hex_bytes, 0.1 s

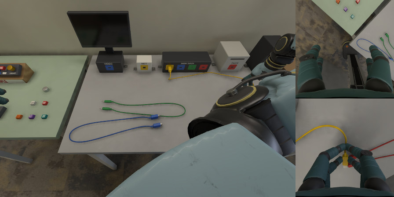R 476 478 392, 0 100 0, 61 0 -79, 0, tips 19 -3 131, 19 6 132, -19 13 130, -19 -11 131. L -414 264 151, 0 100 0, 77 0 64, 112, tips 19 66 131, 19 -66 131, -19 -66 131, -19 66 131. Base. Head -40 55. Camera 526, 0 82 57, 100 0 0

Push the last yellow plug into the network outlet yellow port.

800800800800800800FFF800800800800800800800800800800800800800800800800800800000800800800800800800800800800800800800800800800800800
